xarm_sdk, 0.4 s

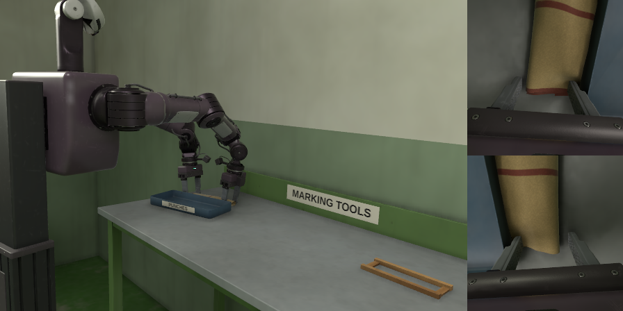R 644 -135 897, -5 13 -99, 100 6 -4, 69. L 637 59 897, -3 -14 -99, -100 -5 4, 70. Base. Camera -598 -1065 1326, 79 59 -15, 60 -80 3
right.set_servo_cartesian([644.3, -134.6, 896.7, -177.7, -7.6, 93.0])
right.set_gripper_position(536)
left.set_servo_cartesian([636.5, 58.8, 897.3, 177.9, -8.1, -86.8])
left.set_gripper_position(542)
base.move(0.0, 0.0, 0.0)

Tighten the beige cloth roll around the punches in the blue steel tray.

right.set_servo_cartesian([645.0, -134.6, 894.9, -177.9, -7.5, 93.0])
right.set_gripper_position(345)
left.set_servo_cartesian([636.3, 59.2, 895.6, 178.1, -8.0, -86.9])
left.set_gripper_position(356)
base.move(0.2, 0.1, 0.0)
